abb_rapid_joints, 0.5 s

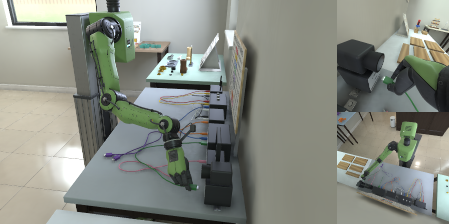R joints 24 32 62 -58 84, 587 -524 51, 39 8 -92, 15 -99 -2, 6, tips 17 33 124, 15 63 125, 6 46 62, -10 44 55. Torso joints 763. Base. Camera 753 -1253 663, -29 87 -41, 95 31 0
MoveAbsJ [23.6,32.4,62.0,-58.3,83.5], vmax, fine, tool0;
g_MoveTo 5.9;
Set_thumb [16.9,33.3,123.5];
Set_index [15.3,62.8,124.6];
Set_middle [6.4,45.6,61.8];
Set_ring [-10.3,43.8,55.3];
Set_torso [762.6];
Set_base [0.0,0.0,0.0];

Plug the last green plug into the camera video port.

MoveAbsJ [25.9,31.6,57.7,-53.1,78.3], vmax, fine, tool0;
g_MoveTo 0.0;
Set_thumb [17.5,47.3,118.8];
Set_index [17.4,48.7,119.7];
Set_middle [6.4,45.6,62.8];
Set_ring [-10.3,43.9,55.3];
